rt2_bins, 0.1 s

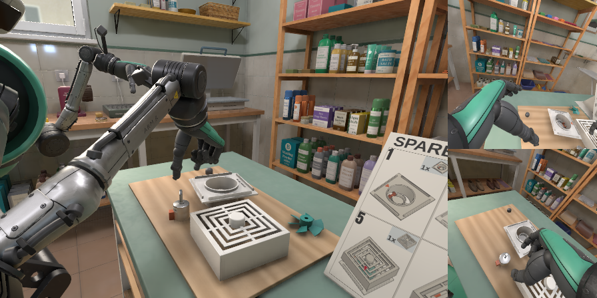R 350 -328 145, -9 28 -96, 99 15 -5, 33, tips 15 13 125, 15 80 125, 6 43 74, -10 40 66, -21 39 60. L 491 7 298, -2 -78 -63, -99 11 -11, 96, tips 15 12 123, 21 -106 124, 4 -106 125, -13 -107 122, -28 -104 102. Camera 18 -710 338, 73 62 -28, 65 -76 1

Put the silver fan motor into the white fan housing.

0 130 134 120 125 125 137 167 128 128 128 128 128 128 128 128 128 128 128 128 128 128 128 128 128 128 128 128 128 0 128 128 128 128 128 128 128 128 128 128 128 128 128 128 128
